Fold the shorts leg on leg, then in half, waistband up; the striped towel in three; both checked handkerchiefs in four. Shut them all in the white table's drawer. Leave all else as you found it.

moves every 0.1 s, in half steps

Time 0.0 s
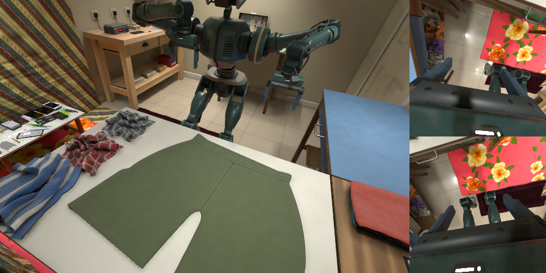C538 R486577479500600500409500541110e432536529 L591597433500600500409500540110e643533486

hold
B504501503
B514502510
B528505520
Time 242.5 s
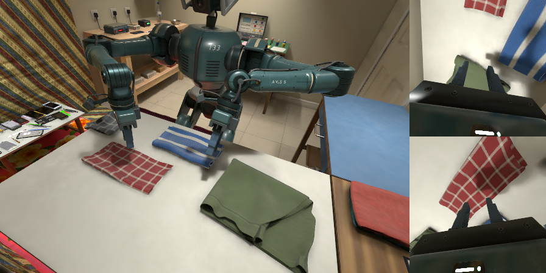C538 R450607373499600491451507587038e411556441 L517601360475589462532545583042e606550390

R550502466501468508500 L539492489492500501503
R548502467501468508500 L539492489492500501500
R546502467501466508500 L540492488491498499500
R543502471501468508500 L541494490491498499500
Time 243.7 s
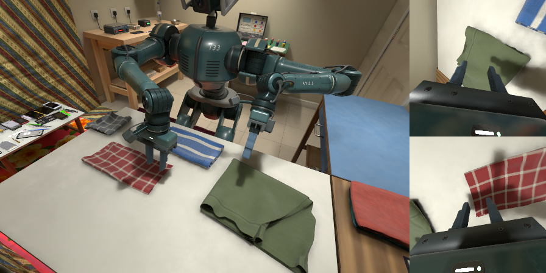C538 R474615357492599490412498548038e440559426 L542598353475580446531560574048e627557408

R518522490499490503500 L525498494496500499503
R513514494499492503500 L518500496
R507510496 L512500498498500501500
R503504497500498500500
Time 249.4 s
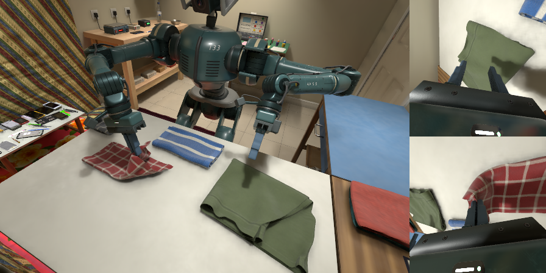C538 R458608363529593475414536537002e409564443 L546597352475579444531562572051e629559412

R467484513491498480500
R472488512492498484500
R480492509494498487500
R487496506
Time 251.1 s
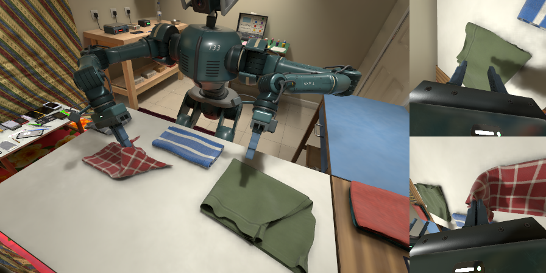C538 R452605365541586470420550533002e401568451 L543598353477581445529559575048e628558410

L458504514513488502500e467478458
L449508517518486502496e456470452
L441510518520484504500e443472445
L436512517522482503497
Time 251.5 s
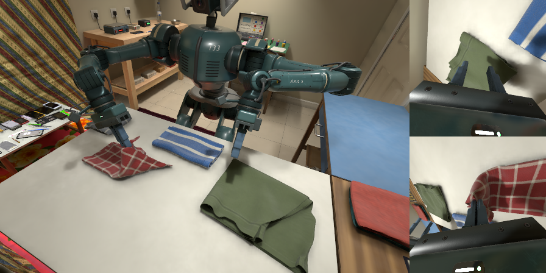C538 R451605365541586470420550533002e401568451 L532599356481586454519550585041e619553400

L432514519522482503500
L432516519522482503497
L434518518521482506500
L434518518521482506500
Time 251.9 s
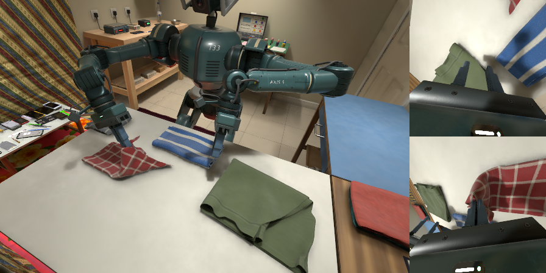C538 R451605365541586470420550533002e401568451 L518603360484592465506536593038e604550389

L434520518522482503500
L434518516522482503496
L434520516521482506500e434500474
L435522514519484506500e438500479
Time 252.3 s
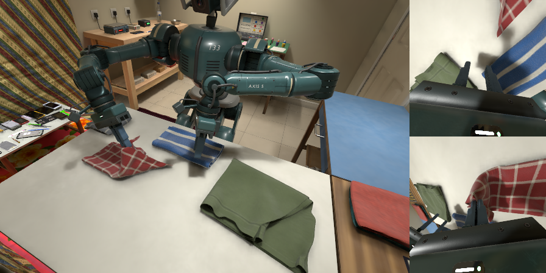C538 R451605365541586470420550533002e401568451 L505607364485596478492521597034e590550383

L435528514519486506500
L434530512519486506500
L438528510517486507500
L444528509515488508497
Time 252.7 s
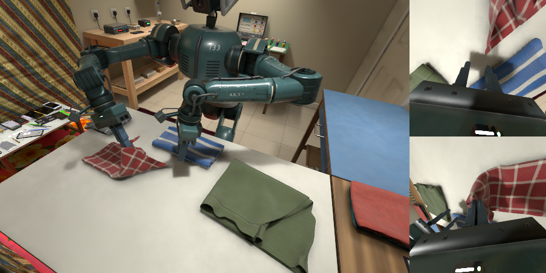C538 R451605365541586470420550533002e401568451 L491613366482598489482508598034e578552379

L456524507513490506500
L464520506510492505500
L476512504506494504500
L486508503
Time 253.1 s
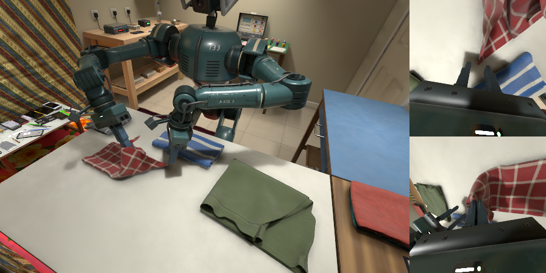C538 R451605365541586470420550533002e401568451 L485617367480598494477501597031e571556378

L494502500503498501500
L497502499502500499500
hold
hold
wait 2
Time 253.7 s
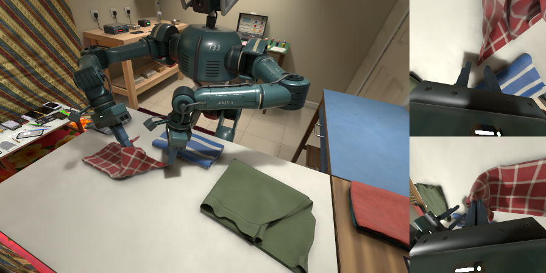C538 R451605365541586470420550533002e401568451 L484617367480598495476500597031e570556378

L500500500499500503500
L498502501498500507500
L498508501498498511500
L496512499497498516500
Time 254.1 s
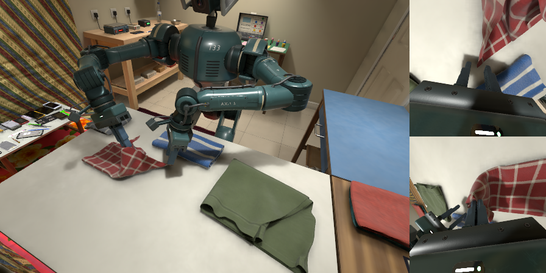C538 R451605365541586470420550533002e401568451 L484618367474596494476500597031e572557378

L494514500496500518500
L493514498494500521500e527510504
L491516499494498521500e527512504
L490518497494498521500
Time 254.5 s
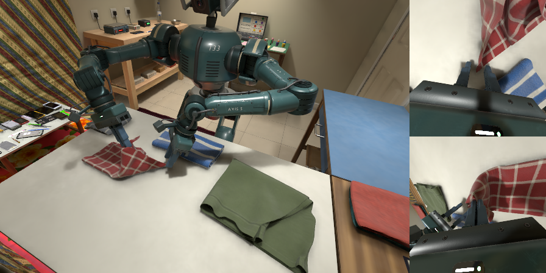C538 R451605365541586470420550533002e401568451 L482621367461591490475500597031e578560379

L490518497496498518500
L490518495496500514500
L488518496496500512500
L488518496498500511500
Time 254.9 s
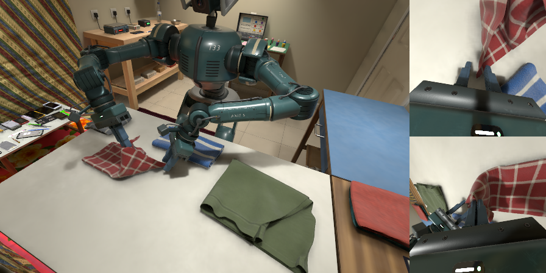C538 R451605365541586470420550533002e401568451 L480625367451587487475500597031e581564379

L491514499498500507500
L493508498497500505500
hold
hold
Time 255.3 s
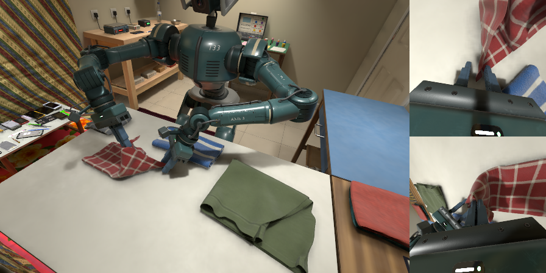C538 R451605365541586470420550533002e401568451 L479627366449585487475500597031e581566379

hold
L500500500500500500496
hold
L499500498500500500496
L499500498500500500495
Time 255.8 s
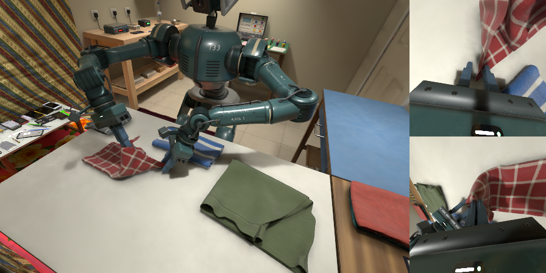C538 R451605365541586470420550533002e401568451 L479627366449585486475500597022e581566379

L500500500
hold
L500500500500500500496
L500500500
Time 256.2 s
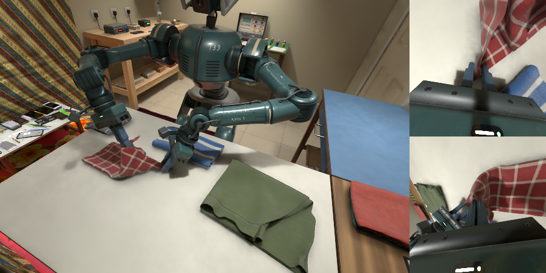C538 R451605365541586470420550533002e401568451 L479627366449585487475500597018e581566379

L500500500500500500496
hold
L500500500500500500496
hold
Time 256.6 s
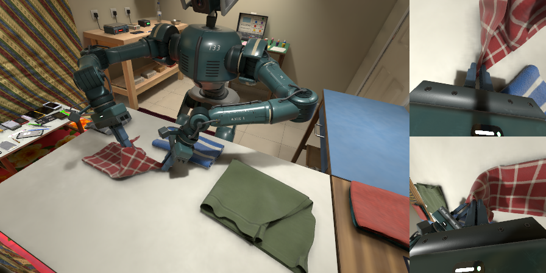C538 R451605365541586470420550533002e401568451 L479627366449585487475500597009e581566379

L500500500500500500497
hold
L500500500500500500497
hold
